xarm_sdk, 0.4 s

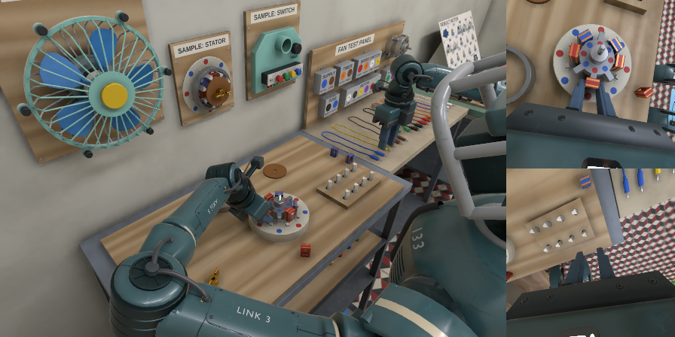R 369 -331 157, 0 0 -100, -15 -99 0, 24. L 463 55 64, 0 -53 -85, -100 -1 0, 21. Base. Camera 39 463 642, 60 -54 -59, -67 -74 -1
right.set_servo_cartesian([368.9, -330.7, 157.2, 179.9, 0.1, -8.5])
right.set_gripper_position(187)
left.set_servo_cartesian([462.9, 54.6, 64.1, 179.7, -32.1, -89.5])
left.set_gripper_position(164)
base.move(0.0, 0.0, 0.0)

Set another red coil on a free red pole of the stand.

right.set_servo_cartesian([368.9, -330.7, 157.2, 179.9, 0.0, -8.4])
left.set_servo_cartesian([463.5, 46.1, 64.0, 179.7, -32.2, -89.5])
left.set_gripper_position(0)
